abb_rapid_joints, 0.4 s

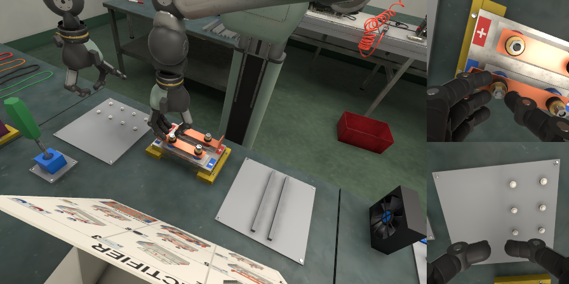R joints 116 44 -126 98 -70 15 -38, 554 -304 127, 1 0 -100, -100 1 -1, 13, tips 0 -16 129, 23 102 129, 0 14 130, -23 101 130. L joints 103 -1 -111 77 -72 17 94, 541 -47 98, -1 1 -100, -26 97 1, 14, tips 0 16 145, 23 -15 146, 0 -15 147, -23 -15 147. Torso joints 722. Base. Camera 903 200 517, -66 -23 -72, -44 89 12
T_ROB_R: MoveAbsJ [116.1,43.8,-125.9,97.6,-70.2,15.5,-38.4], vmax, fine, tool0;
T_ROB_R: g_MoveTo 12.8;
T_ROB_R: Set_thumb [0.0,-16.2,129.1];
T_ROB_R: Set_index [23.0,102.4,129.4];
T_ROB_R: Set_middle [0.0,14.3,130.3];
T_ROB_R: Set_ring [-23.0,101.3,130.4];
T_ROB_L: MoveAbsJ [102.7,-1.2,-111.0,77.4,-72.3,17.2,93.8], vmax, fine, tool0;
T_ROB_L: g_MoveTo 13.6;
T_ROB_L: Set_thumb [0.0,16.3,144.9];
T_ROB_L: Set_index [23.0,-15.0,146.3];
T_ROB_L: Set_middle [0.0,-15.0,146.6];
T_ROB_L: Set_ring [-23.0,-14.8,146.5];
Set_torso [721.9];
Set_base [0.0,0.0,0.0];

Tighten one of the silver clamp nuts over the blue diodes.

T_ROB_R: g_MoveTo 12.7;
T_ROB_R: Set_thumb [0.0,-15.7,128.2];
T_ROB_R: Set_index [23.0,102.3,129.5];
T_ROB_R: Set_middle [0.0,14.4,130.3];
T_ROB_R: Set_ring [-23.0,102.4,129.5];
T_ROB_L: MoveAbsJ [100.1,-0.1,-107.3,76.5,-75.3,14.4,144.5], vmax, fine, tool0;
T_ROB_L: g_MoveTo 13.5;
T_ROB_L: Set_thumb [0.0,16.2,145.0];
T_ROB_L: Set_index [23.0,-15.1,146.2];
T_ROB_L: Set_middle [0.0,-14.9,146.6];
T_ROB_L: Set_ring [-23.0,-14.5,146.6];
